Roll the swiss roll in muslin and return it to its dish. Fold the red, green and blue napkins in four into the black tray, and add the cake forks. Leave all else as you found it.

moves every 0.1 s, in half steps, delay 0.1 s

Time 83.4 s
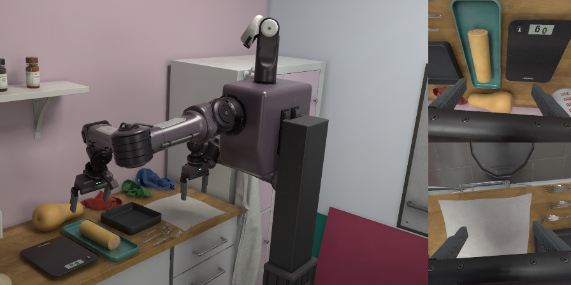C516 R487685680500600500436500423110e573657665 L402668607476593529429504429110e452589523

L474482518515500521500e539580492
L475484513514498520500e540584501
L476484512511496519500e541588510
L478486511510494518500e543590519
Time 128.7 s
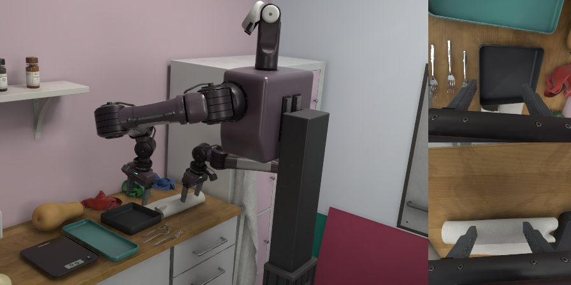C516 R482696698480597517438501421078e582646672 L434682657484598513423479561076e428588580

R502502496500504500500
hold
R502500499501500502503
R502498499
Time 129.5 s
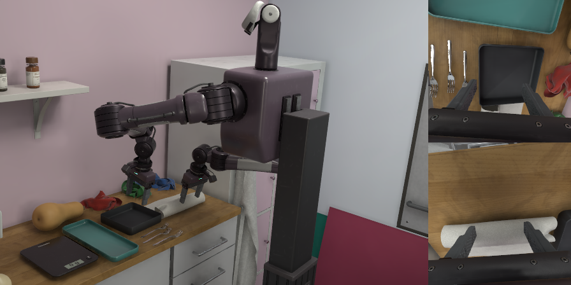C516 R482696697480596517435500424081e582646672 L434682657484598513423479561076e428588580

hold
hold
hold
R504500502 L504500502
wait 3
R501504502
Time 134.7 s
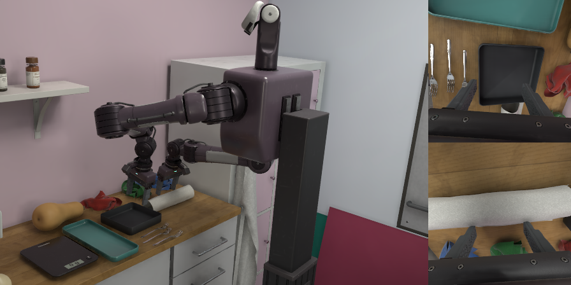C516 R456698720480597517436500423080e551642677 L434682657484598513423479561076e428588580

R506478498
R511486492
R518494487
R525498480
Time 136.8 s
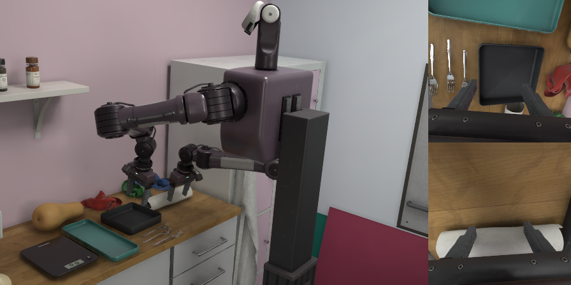C516 R468700709480597517436500424080e566646673 L434682657484598513423479561076e428588580

R485504513
R489504512
R494502509
R496500505
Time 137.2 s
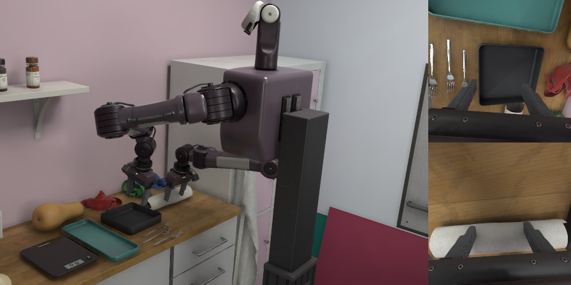C516 R465702712480597517436500424080e562645673 L434682657484598513423479561076e428588580

R498500504
R498498504
R496496505
R495494506
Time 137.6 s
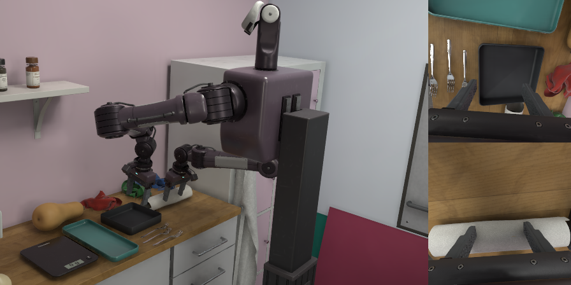C516 R463702714480597517436500424080e560645674 L434682657484598513423479561076e428588580

R495494506
R495494506
R493492507
R491492511
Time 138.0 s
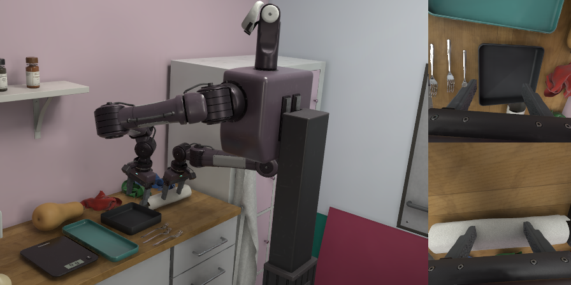C516 R462701715480597517436500424080e557644675 L434682657484598513423479561076e428588580

R489492512
R489492512
R488492514
R485492513
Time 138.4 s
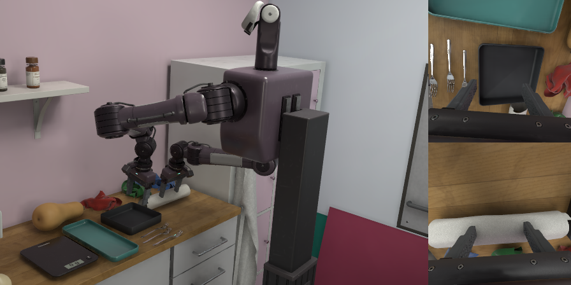C516 R459700717480597517436500424080e555644676 L434682657484598513423479561076e428588580

R483494514
R484494516
R484496516
R484496516
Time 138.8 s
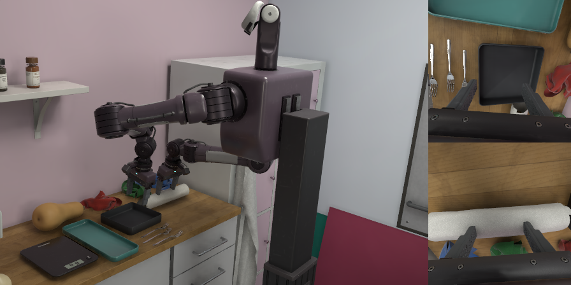C516 R455698721480597517436500424080e550642678 L434682657484598513423479561076e428588580

R484496516
R483496517
R483496517
R484496516
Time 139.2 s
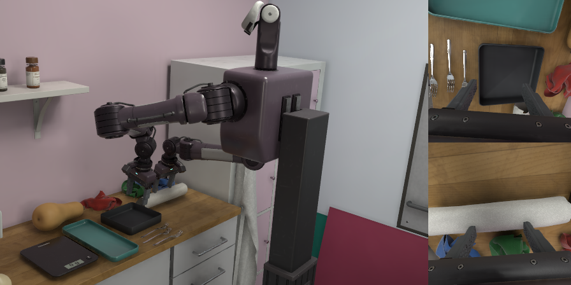C516 R450698724480597517436500423080e545640680 L434682657484598513423479561076e428588580

R486498515
R488498514
R488498511
R488498511
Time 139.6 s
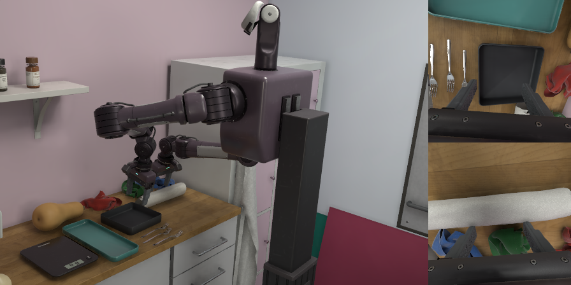C516 R447698728480597517436500424080e541637682 L434682657484598513423479561076e428588580

R491500511
R491498511
R493500507
R495500506
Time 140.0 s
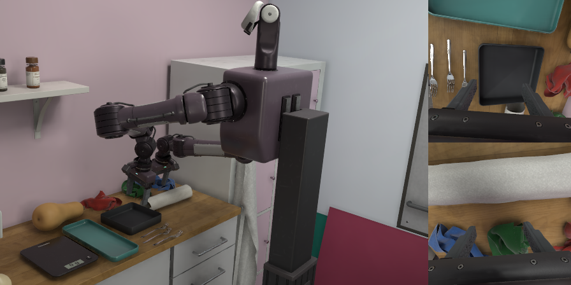C516 R444698730480597517436500424080e537635683 L434682657484598513423479561076e428588580

hold
hold
hold
R503498500
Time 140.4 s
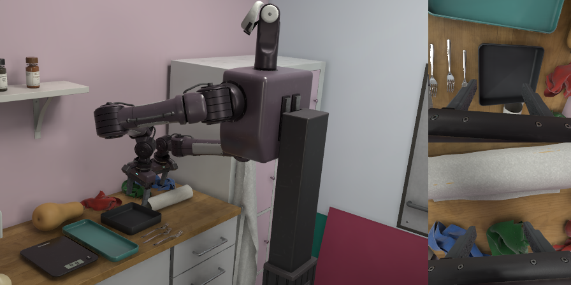C516 R442698731480597517436500424080e536634684 L434682657484598513423479561076e428588580

hold
hold
hold
R508490497
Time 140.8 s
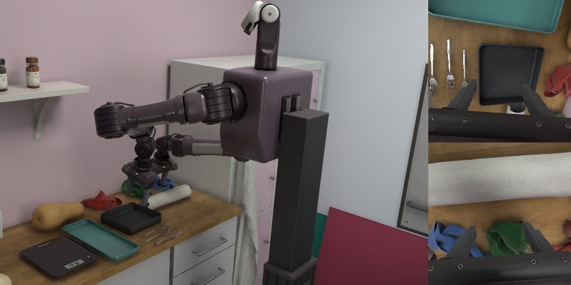C516 R442698731480597517436500424080e536634684 L434682657484598513423479561076e428588580

R513484494
R516484491
R520486486
R527490479
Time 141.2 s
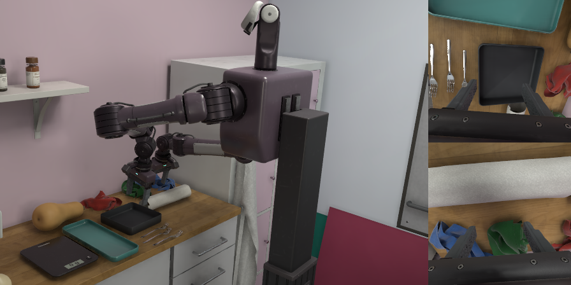C516 R444696730480597517436500424080e538635683 L434682657484598513423479561076e428588580

R535498473
R542500466
R548498461
R547498462
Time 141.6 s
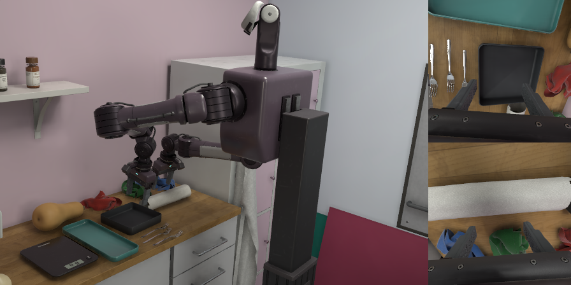C516 R451695724480596517436500424080e546640680 L434682657484598513423479561076e428588580

R542500466
R535506473
R529512479
R526520482
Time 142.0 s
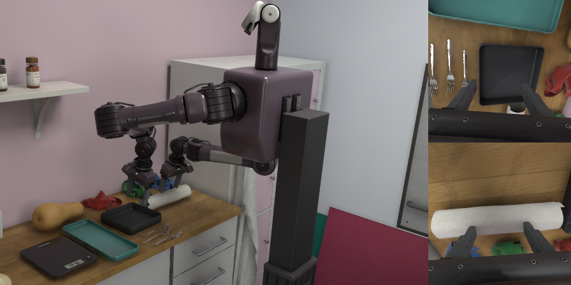C516 R460695717480596517436500424080e556644676 L434682657484598513423479561076e428588580

R523524481
R519522485
R513518491
R504512499
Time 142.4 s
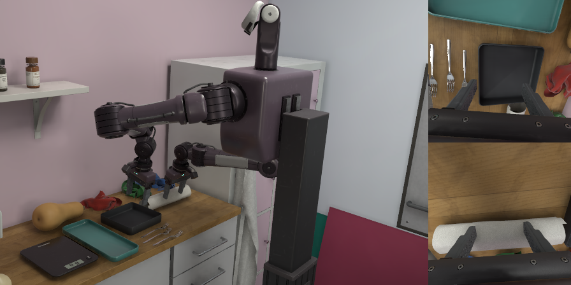C516 R464701713480597517436500424080e561645674 L434682657484598513423479561076e428588580

R498508504
R493502507
R493500507
R493498507
